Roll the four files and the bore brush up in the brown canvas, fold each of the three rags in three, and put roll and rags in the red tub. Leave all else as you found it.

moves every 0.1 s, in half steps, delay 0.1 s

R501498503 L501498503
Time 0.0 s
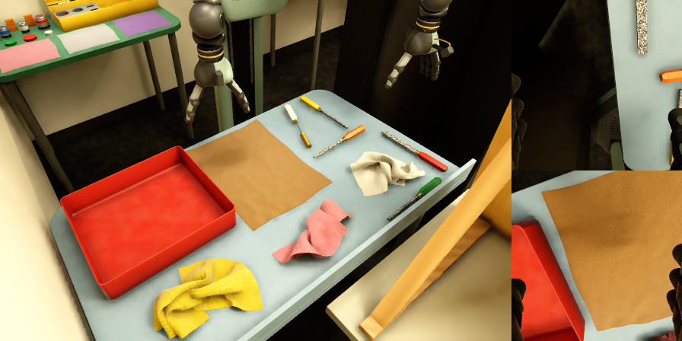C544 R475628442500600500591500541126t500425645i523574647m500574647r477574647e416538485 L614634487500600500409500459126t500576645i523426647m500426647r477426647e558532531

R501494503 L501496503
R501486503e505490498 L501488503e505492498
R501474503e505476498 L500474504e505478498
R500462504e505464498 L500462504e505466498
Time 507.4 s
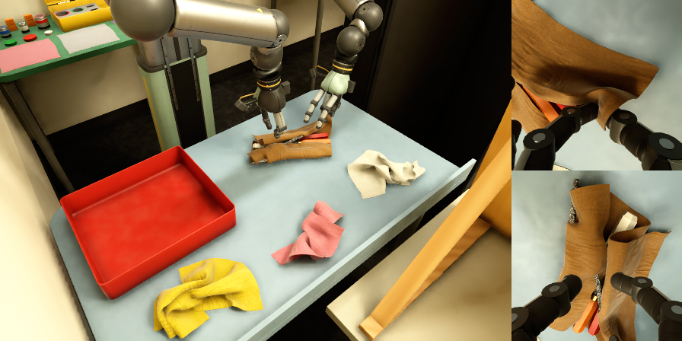C544 R512649448508600506451499587025t500477645i523603629m500520646r477598633e454549400 L554662478479595477565531569000t500511646i523422645m500495648r477422645e551578563

Rt500501500m500499500
Rr500504496
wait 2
Rm500501500
R497500501t500502500m500498500r500505496
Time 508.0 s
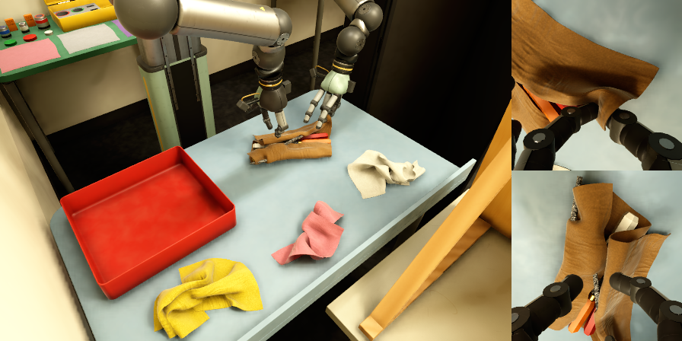C544 R512649449507600505448499585023t500478645i523602630m500519647r477598633e455549401 L554662478479595477565531569000t500511646i523422645m500495648r477422645e551578563

R503504502m500499500
R511508502501500503500t500504499m500494498r500504497
R519514503t500501500m500499500r500503497
R526520505502502504500t500501500m500498500
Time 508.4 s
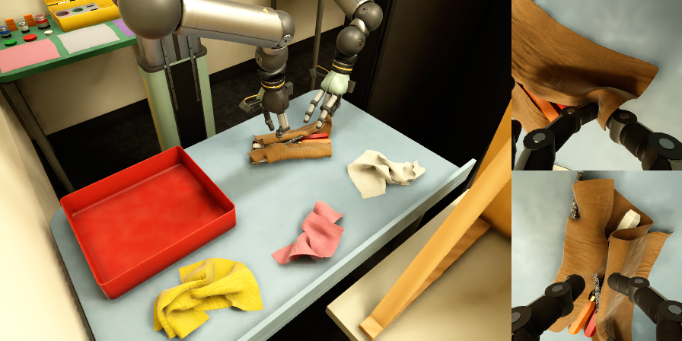C544 R513651449506600506448498585019t500480645i523602630m500517646r477601631e456549402 L554662478479595477565531569000t500511646i523422645m500495648r477422645e551578563

R527524506502504504500t500506498i500499501m500492497r500499501
R530524505503504502500t500501500i500500499m500500501r500501499
R523524505503502502500t500502500m500498500
R517522504t500506498i500499501m500492497r500498502
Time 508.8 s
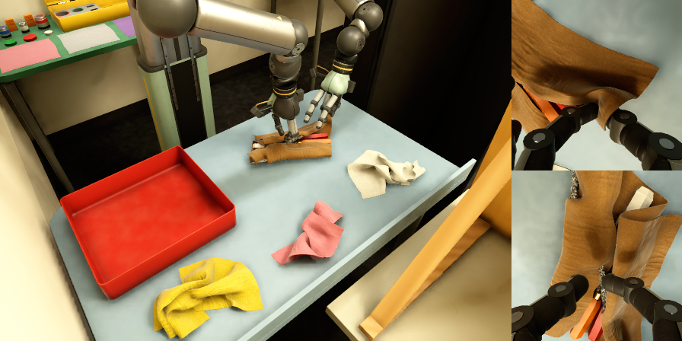C544 R520656450503600508450495586012t500483644i523601631m500513645r477602630e462552408 L554662478479595477565531569000t500511646i523422645m500495648r477422645e551578563

R509520504t500500501i500503498m500499500r500501499
R504518505500500500500m500504502r500503497
R499516504r500503497
R498514503i500503497m500504501r500503497
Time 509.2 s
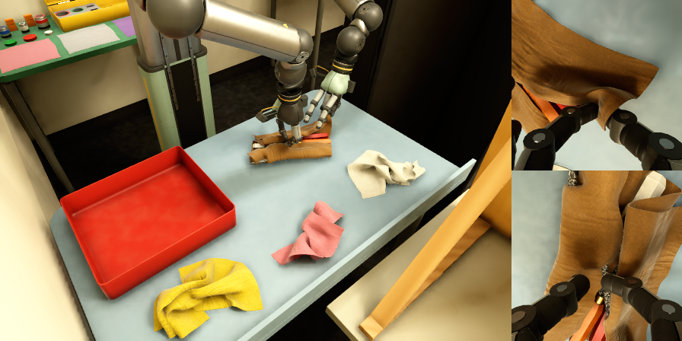C544 R523661451502600508450494586009t500485644i523600631m500511645r477600631e464554413 L554662478479595477565531569000t500511646i523422645m500495648r477422645e551578563

R497512505
R494510508
R493508510i500503497
R491508511
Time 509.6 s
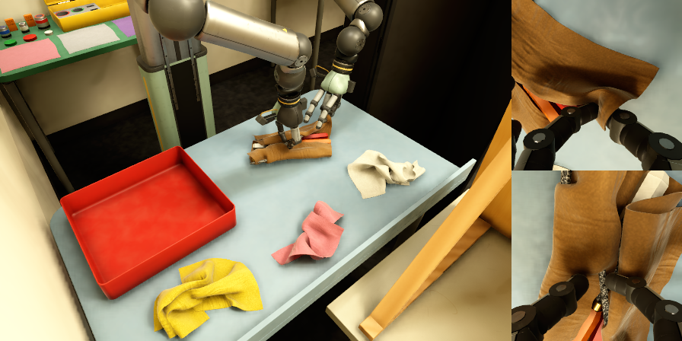C544 R522664452502600509450494586014t500484645i523600631m500515646r477600631e464556414 L554662478479595477565531569000t500511646i523422645m500495648r477422645e551578563

R492506509
R494504506
R496500502
hold
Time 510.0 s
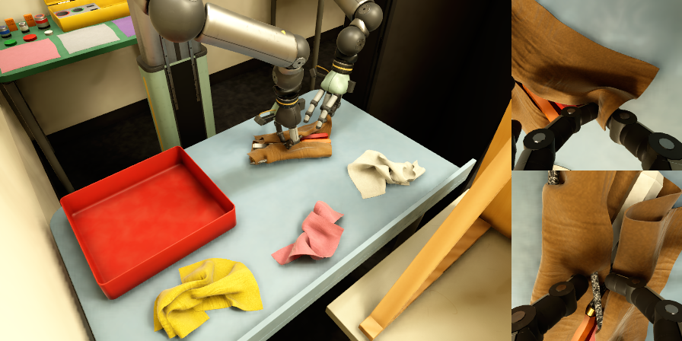C544 R521665454502600508450494586014t500483645i523600631m500515646r477600631e464557415 L554662478479595477565531569000t500511646i523422645m500495648r477422645e551578563

Rt500499500
hold
Rt500502500i500502498m500499501r500502498
Rt500505500m500496501
R497500501
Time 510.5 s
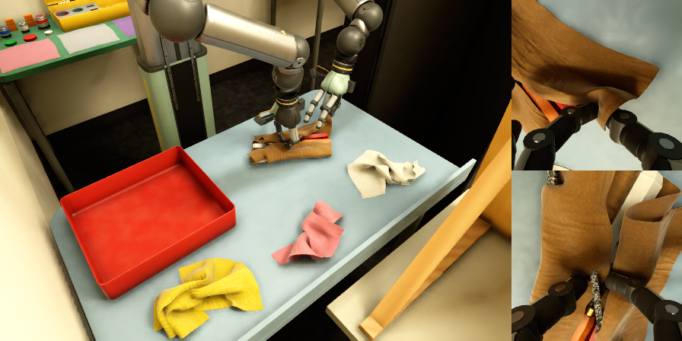C544 R521665454503600508450494586014t500483645i523600631m500515646r477600631e464557415 L554662478479595477565531569000t500511646i523422645m500495648r477422645e551578563

Rt500506500m500494500
Rt500506500m500494500
Rt500506500m500493500
Rt500500499m500496499
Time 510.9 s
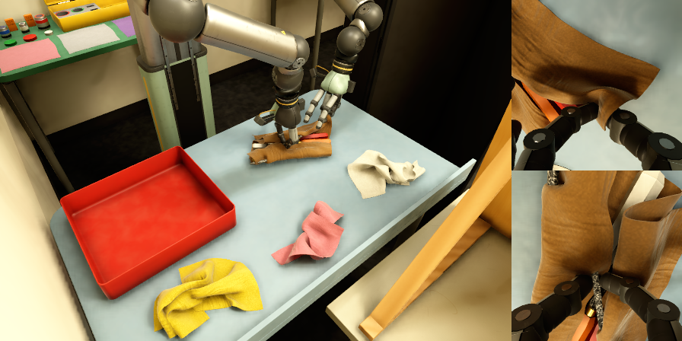C544 R521666454502600508450494586004t500488646i523600632m500510648r477599632e464557415 L554662478479595477565531569000t500511646i523422645m500495648r477422645e551578563

Rt500508497i500502498m500488495r500502498
Rt500514494i500499501m500479490r500499501
Rt500519492i500496503m500474486r500496503
Ri500494505r500494504
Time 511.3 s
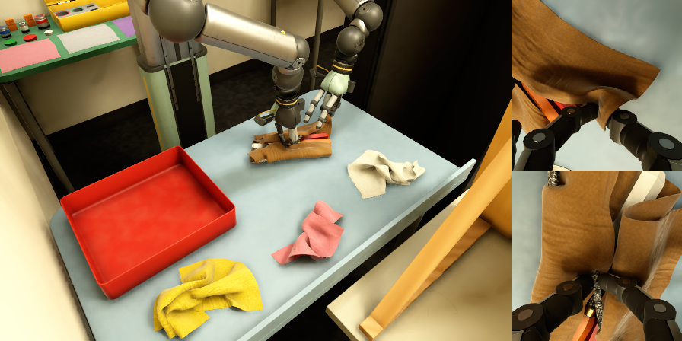C544 R521666454502600508450494586001t500489645i523599633m500508648r477598633e464557415 L554662478479595477565531569000t500511646i523422645m500495648r477422645e551578563

Ri500493505r500494505
R500500500t500516492i500493505r500493504
Rr500493504
Ri500495503r500493504
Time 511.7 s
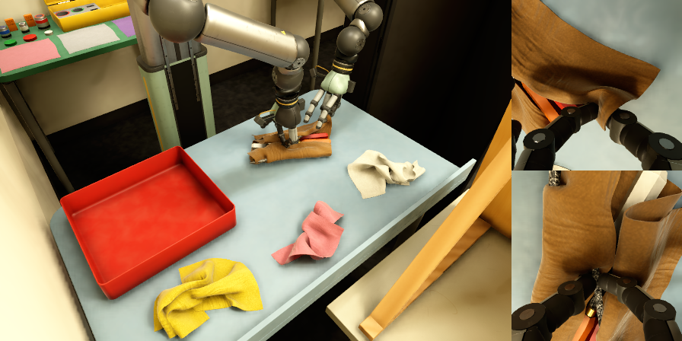C544 R522666454502600508450494586000t500490645i523591638m500508648r477591638e464557415 L554662478479595477565531569000t500511646i523422645m500495648r477422645e551578563

R497500501r500493504
Ri500497502r500493504
Ri500496502r500494503
hold
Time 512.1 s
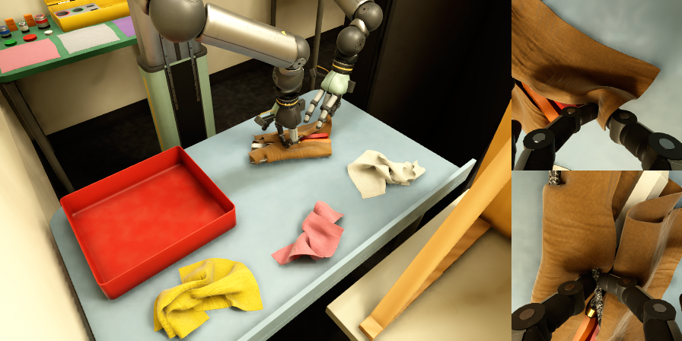C544 R522666454502600508450494586000t500490645i523587641m500508648r477583643e464557415 L554662478479595477565531569000t500511646i523422645m500495648r477422645e551578563

hold
Ri500498501r500498501
Ri500497501
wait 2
R496500499i500497501
R492498497
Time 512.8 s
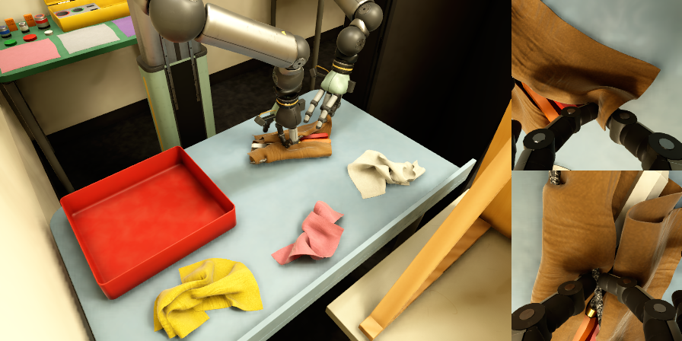C544 R522666454502600508450494586000t500490645i523580644m500508648r477578645e464557415 L554662478479595477565531569000t500511646i523422645m500495648r477422645e551578563

R489498495
R486498493
R481498492
R478498490
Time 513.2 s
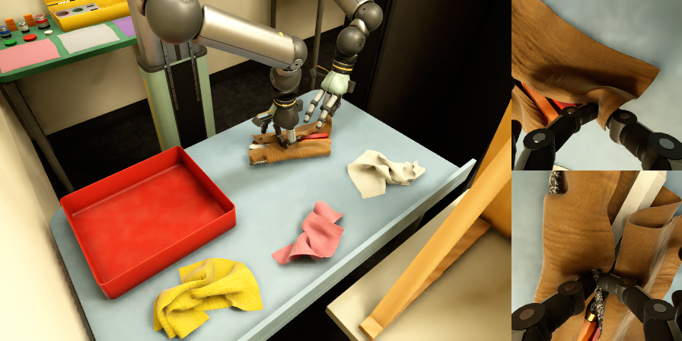C544 R520666453503600508450494586000t500490645i523578645m500508648r477578645e463557414 L554662478479595477565531569000t500511646i523422645m500495648r477422645e551578563

R476498489
R476496489
R477496487
R476498489
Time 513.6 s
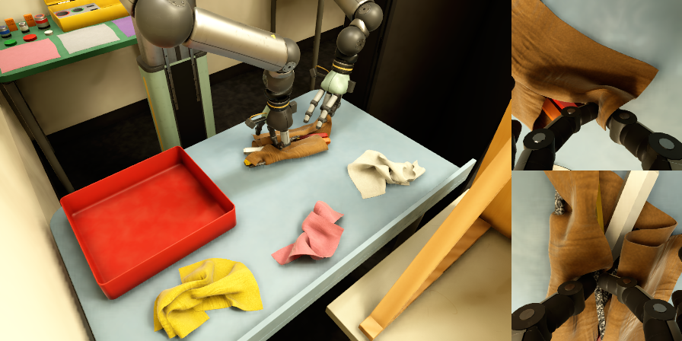C544 R515665450503600508450494586000t500490645i523578645m500508648r477578645e459557410 L554662478479595477565531569000t500511646i523422645m500495648r477422645e551578563

R476498489
R478498490
R481498490
R482498491
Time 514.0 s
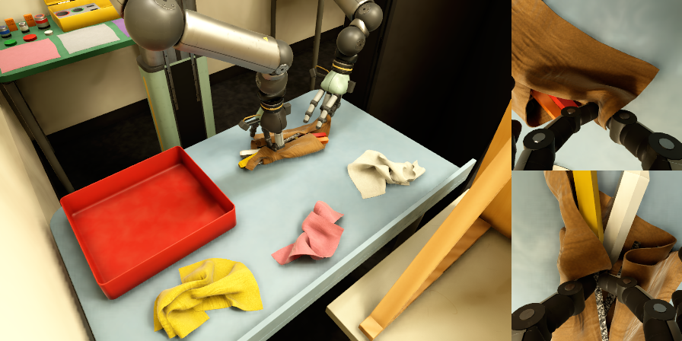C544 R511665448503600509450494586000t500490645i523578645m500508648r477578645e456557406 L554662478479595477565531569000t500511646i523422645m500495648r477422645e550578563

R486498493
R488498497
hold
hold
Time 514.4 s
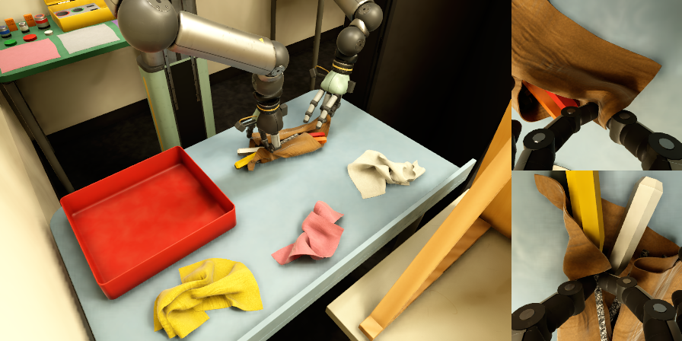C544 R509665447503600508450494586000t500490645i523578645m500508648r477578645e454556405 L554662478479595477565531569000t500511646i523422645m500495648r477422645e550578563

hold
hold
hold
R498498499503500502500 L494492506
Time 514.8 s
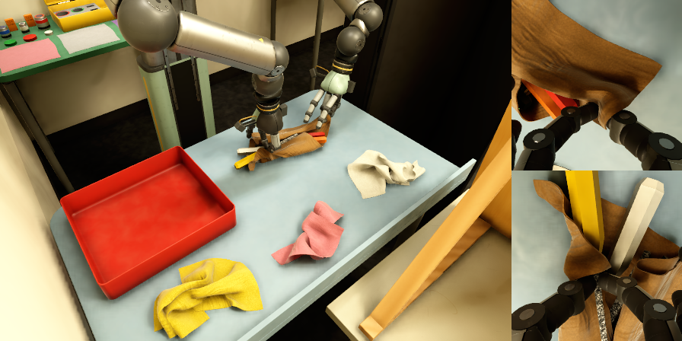C544 R509665447503600508450494586000t500490645i523578645m500508648r477578645e453556405 L554662478479595477565531569000t500511646i523422645m500495648r477422645e551578563

R499498497508500506500 L486486510
R499498497512500508500 L480482516
R501500496512500510500 L475480519e507484522
R501500496512498510500 L471480522e516476523
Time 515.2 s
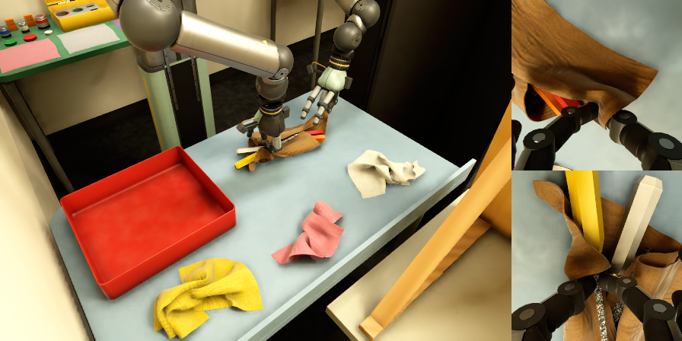C544 R509665446498599515450486585000t500490645i523578645m500508648r477578645e454556405 L551660480479595477565531569000t500511646i523422645m500495648r477422645e550577566

R501498496510498507500 L470486523e511480524
R502498494505500503500e512492503 L472496524
R502498494 L471504526
R502498494 L469512525
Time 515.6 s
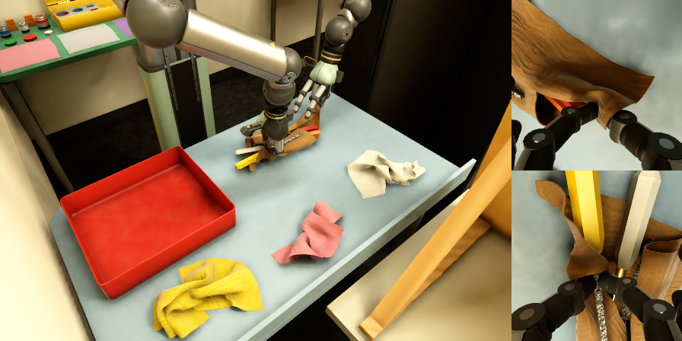C544 R510665445493598521450479584000t500491645i523578645m500508648r477578645e457555406 L545658485479595477565531569000t500511646i523422645m500495648r477422645e552573572

R503498492 L467520528
R503498492 L470522528
R503498492 L473522526
R502500494 L478518519
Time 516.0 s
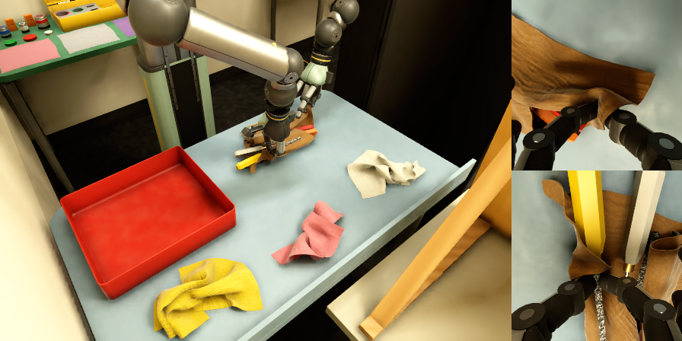C544 R511665444493598521450479584000t500491645i523578645m500508648r477578645e458555407 L540662490479595477565531569000t500511646i523422645m500495648r477422645e548572578

R501500496 L485510512
hold
R498498499 L497500501m500535477
hold
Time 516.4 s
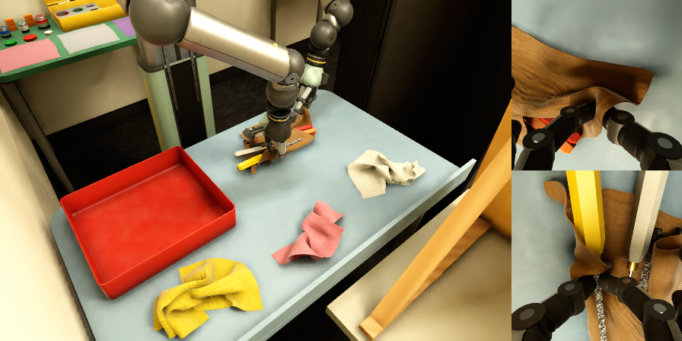C544 R511665443493598521450479584000t500491645i523578645m500508648r477578645e458555407 L537664493479595477565531569000t500508645i523422645m500495648r477422645e546572580

hold
hold
hold
hold
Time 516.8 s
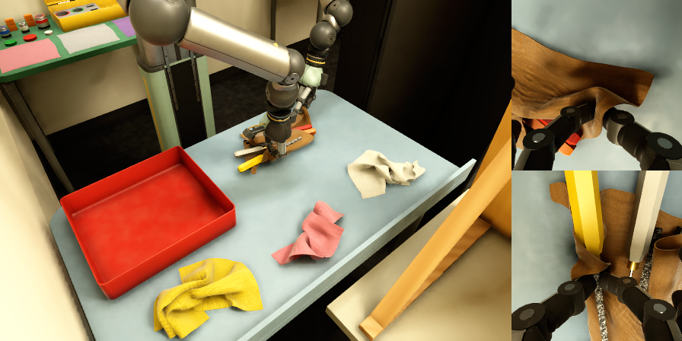C544 R512665443493598520450479584000t500491645i523578645m500508648r477578645e458555407 L537665493479595477565531569000t500508645i523422645m500495648r477422645e546572580

hold
R497504501m500475486 L499500502m500534478
R497508501t500510495i500507497m500483491r500506497 L501502503t500487492i500494497m500523485r500494497
Rt500498498i500514492m500498496r500514492 Lt500504498i500483491m500501495r500486492
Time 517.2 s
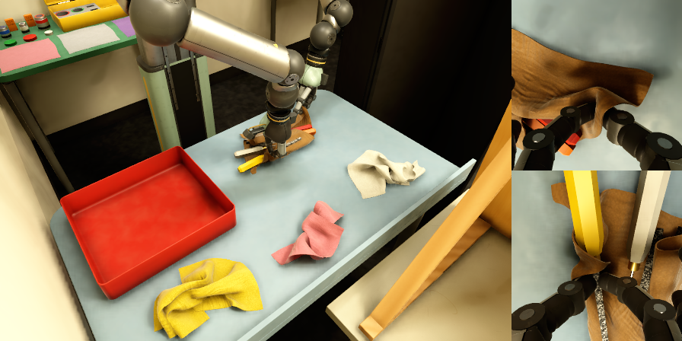C544 R511666443493598521450479584000t500491645i523578645m500508648r477578645e458555407 L537665493479595477565531569000t500508645i523422645m500494648r477422645e546572580

Rt500491500i500519489m500508499r500523485 Lt500515500i500480488m500485499r500481489
Rt500490500i500514491m500510499 Lt500517501i500484489m500482499r500485490
Rt500490501i500512491m500510501r500512491 Lt500516501i500489491m500483501r500489492
Rt500492500i500507494m500505500 Lt500508500m500492500r500493494
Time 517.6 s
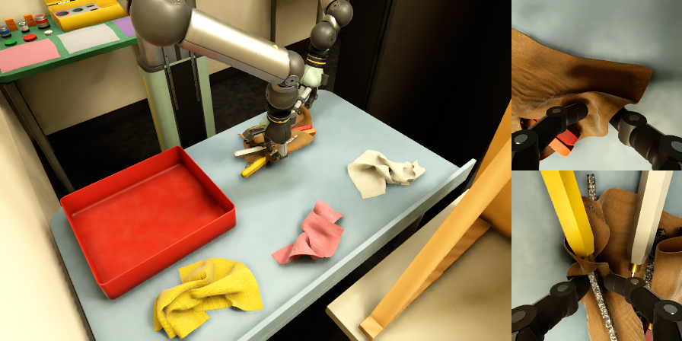C544 R512666443493598520450479584014t500483645i523596634m500516646r477600632e458555407 L537665493479595477565531569021t500520645i523402633m500481646r477404634e546572580

Rt500497500m500501500 Lt500502500m500498500r500495496
Rt500499500
Rm500501500
R497492501 L502496504
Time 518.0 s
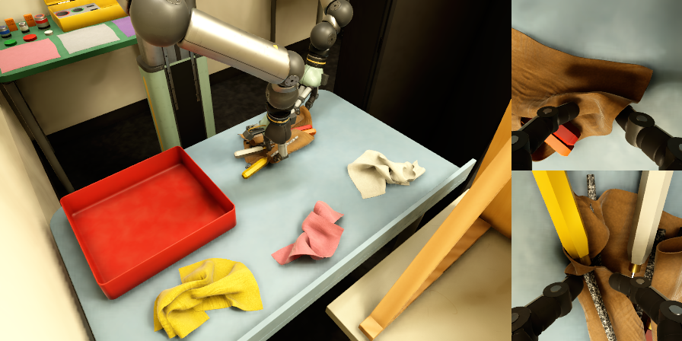C544 R512666443493598520450479584022t500479645i523602629m500519646r477603629e458555407 L537665493479595477565531569031t500525645i523398629m500477646r477397629e546572580

R497482501497498498500t500498500m500503500 L507492507
R497472501494498498500 L512488510
R497466501494498498500 L514486514
R497466501492496497500t500498500m500502500 L514482514
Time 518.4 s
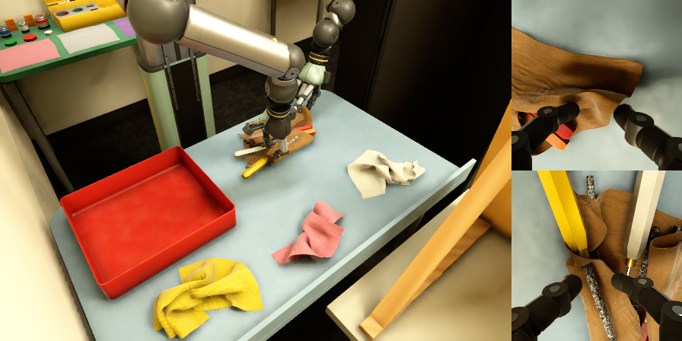C544 R512662443494598518449482584026t500477645i523602629m500521646r477603629e458553406 L539663495479595477565531569030t500525645i523397629m500477646r477397629e547570581

R496468499491496499500t500498500 L512480508
R489472498491496499500t500497500m500503500 L505478496498502503500
R481476492492498497500t500498500m500502500 L504476483494502506500
R468478483492498497500t500496500m500504500 L504472469489502509500
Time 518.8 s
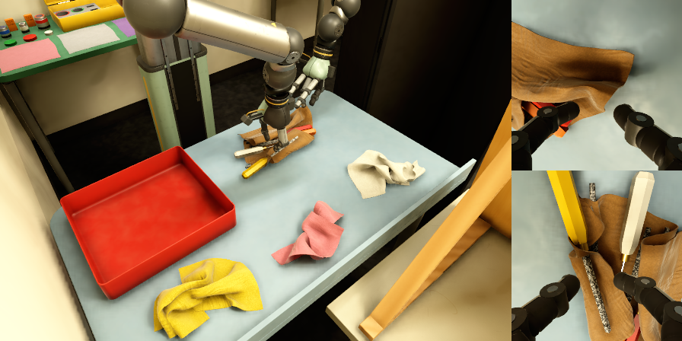C544 R510656442495599511447488584030t500475645i523602629m500523646r477603629e458550403 L542659496477594476565533568030t500525645i523397629m500477646r477397629e549567582

R459482478492496497500t500498500m500502500 L506470458486502514500
R458486477492496497500t500496500m500503500 L507476454485504516500
R461490479492498497500t500498500 L505484453483504515500
R463494480494498498500t500496500m500504500 L502492453483504515500
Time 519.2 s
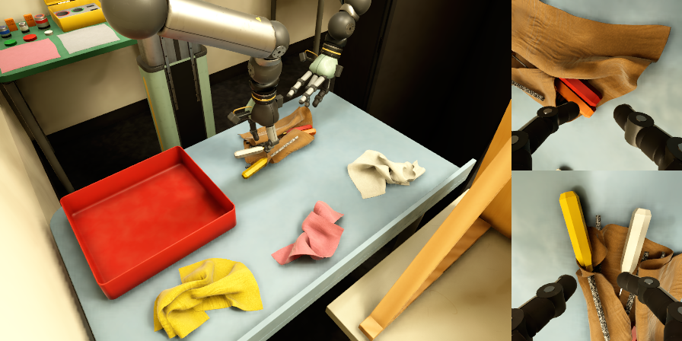C544 R503653438497600506445493583035t500473645i523602629m500526646r477603629e452547397 L543654488469589468563545564030t500525645i523397629m500477646r477397629e552568579

R466498482495498497500t500499500m500502500 L498498453485506516500
R469498485495498497500t500496500m500504500 L495504453485506516500
R471498486497498498500t500498500m500501500 L495504453485506516500
R474500488497498498500t500495500m500504500 L495504463488504514500
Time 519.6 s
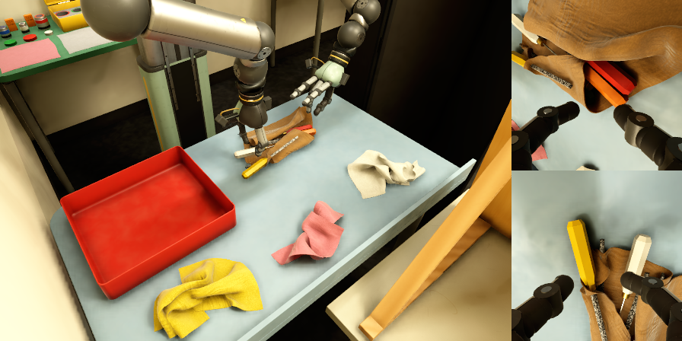C544 R496652434499600501443499582043t500469645i523602629m500530647r477603629e446546393 L543654476455579459558561554030t500525645i523397629m500477646r477397629e552572572

R482500491 L495502475492502509500
Rt500497500 L496500488
hold
hold
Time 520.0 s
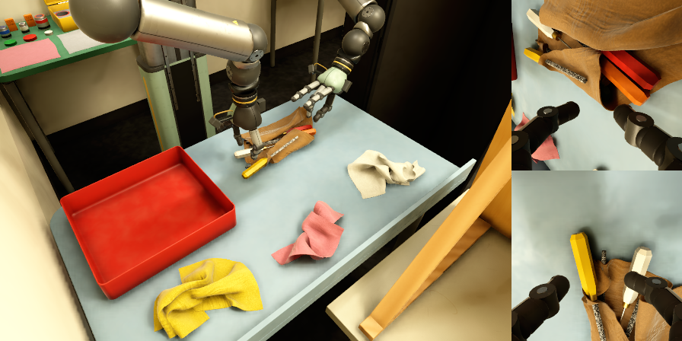C544 R493652432500600500443500582049t500466645i523602629m500533647r477603629e443545391 L543655471450574455555567550030t500525645i523397629m500477646r477397629e552575567

hold
hold
Rt500494502i500496503m500506502r500496503
Rt500480504i500488509m500516503r500488509
Rt500467502i500478514m500530502r500478514
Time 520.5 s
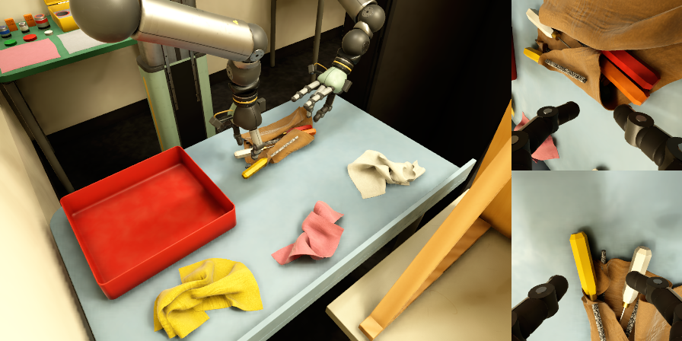C544 R493652432500600500443500582055t500463646i523600631m500536648r477600631e443545391 L543655471450574455555567550030t500525645i523397629m500477646r477397629e552575567

Rt500468499i500477513m500531499r500477513
Rt500475496i500483509r500483509
Rt500485496m500514497
Ri500496502r500496502
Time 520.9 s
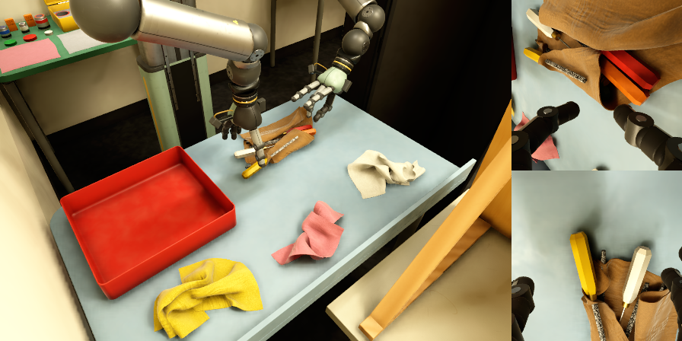C544 R493652432500600500443500582121t500430647i523577645m500568648r477577645e443545391 L543655471450574455555567550030t500525645i523397629m500477646r477397629e552575567

hold
Rt500500499i500497500m500499499r500497500 Lt500498500m500501500
Rt500505500i500494500m500495500r500494500 L497500501t500499500
Rt500508500i500492500m500492500r500492500 L497500501500502500500t500495499i500502502m500508498r500502501
